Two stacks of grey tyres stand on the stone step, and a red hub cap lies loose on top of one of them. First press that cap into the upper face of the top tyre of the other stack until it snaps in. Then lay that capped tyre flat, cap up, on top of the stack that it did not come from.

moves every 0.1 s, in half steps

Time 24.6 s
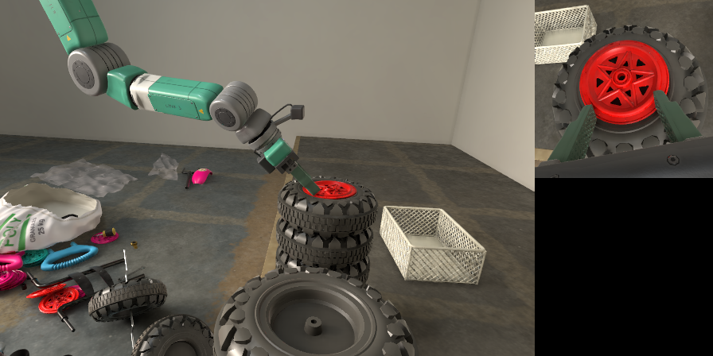C519 R528562421571570508512500401066e408506452

R516474502
R550478507
R583492509
R599496511
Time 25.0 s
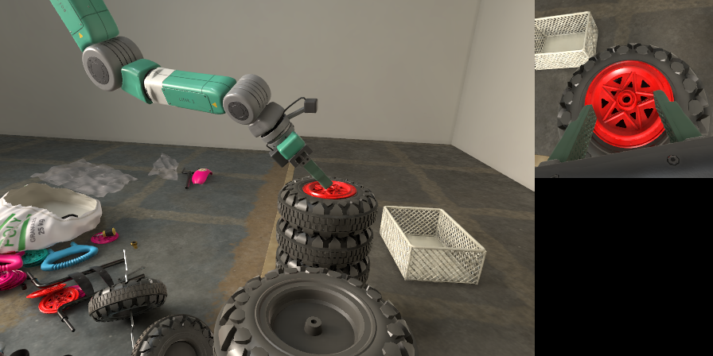C519 R537558422571570508512500401066e419502455

R587498507
R548508504
R517518503
R498520501
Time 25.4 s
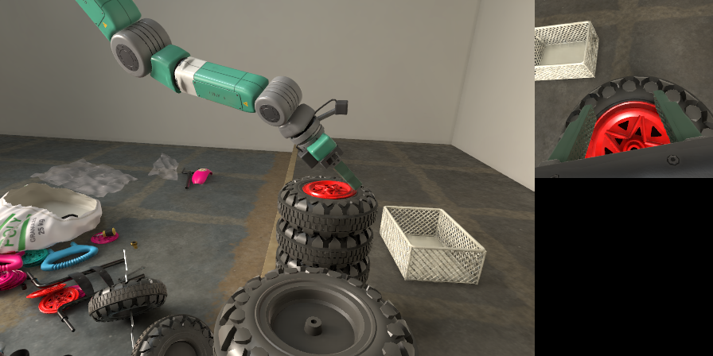C519 R549559423571570508512500401066e432494453

R493514500
R489494498
R476478497
R445480493
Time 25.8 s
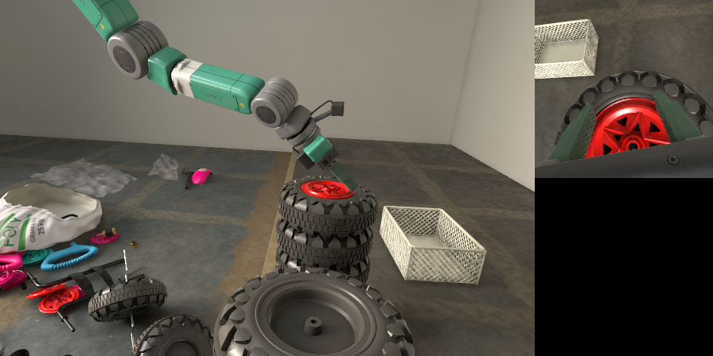C519 R547559423571570508512500401066e429496454

R420490491
R420496491
R441496491
R473496496
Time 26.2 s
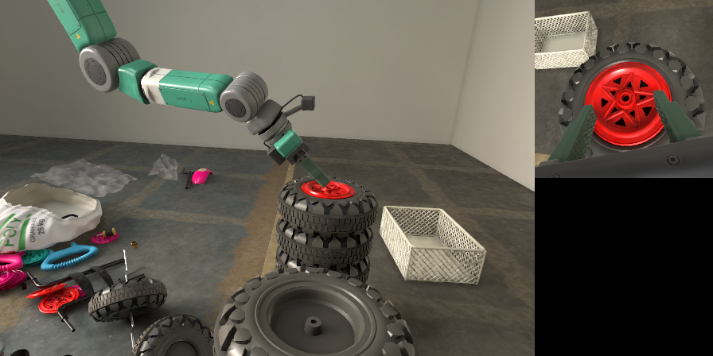C519 R532557421570571508512500401066e413505454

hold
hold
hold
hold
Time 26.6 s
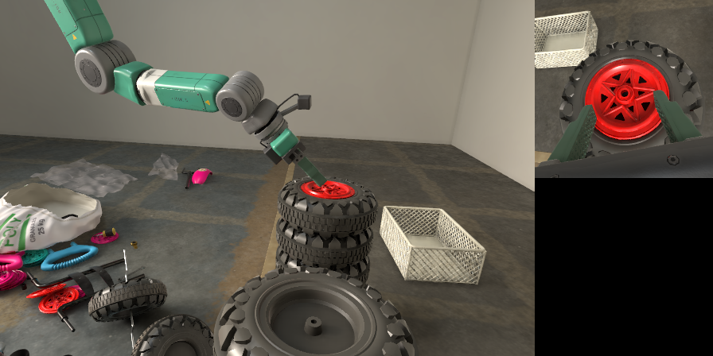C519 R531557421571570508512500401066e411505453

R518506502
R534510504
R541510504
R529514504
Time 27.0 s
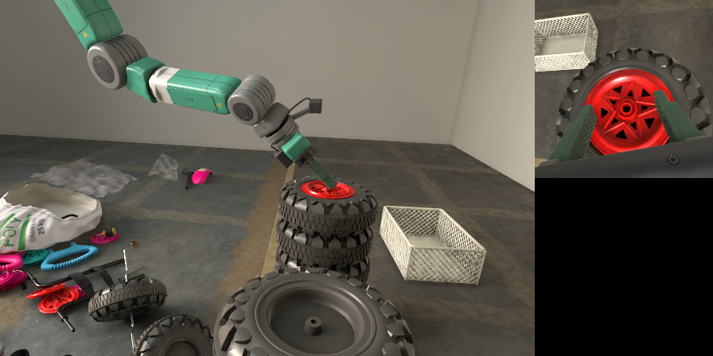C519 R537559422571570508512500401066e418502454

R513518501
R503518501
hold
hold
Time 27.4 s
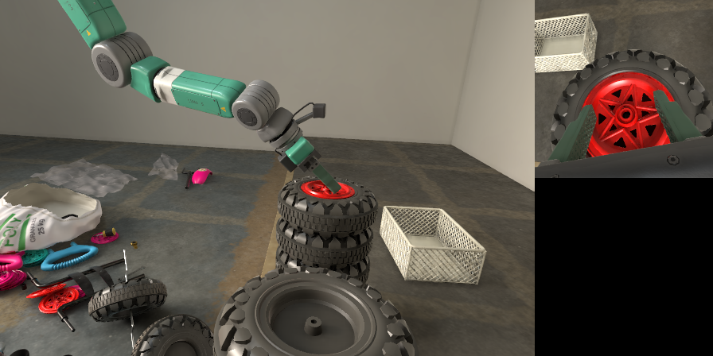C519 R539561422571570508512499401066e420501454

hold
R493516500
R490524499
R486532500
R481538501
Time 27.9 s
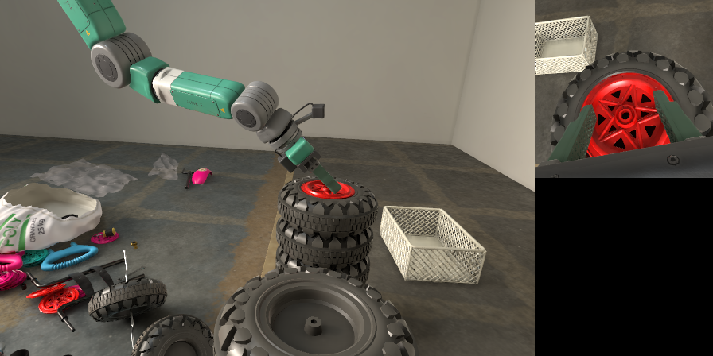C519 R539561422572569508511499401067e419501454

R481540501500500507500
hold
hold
R478542503
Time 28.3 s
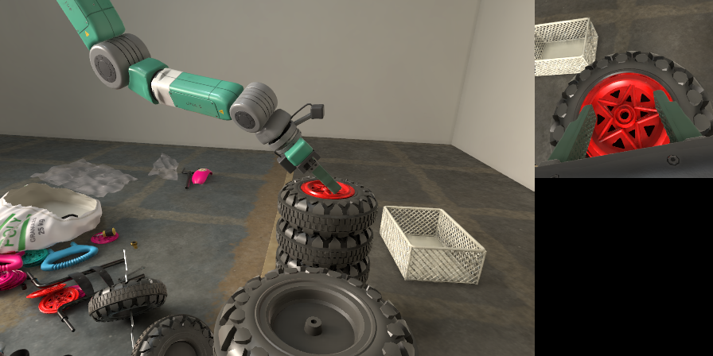C519 R539561421573568508511500401066e419502454

R475544502
hold
hold
hold
R482532502
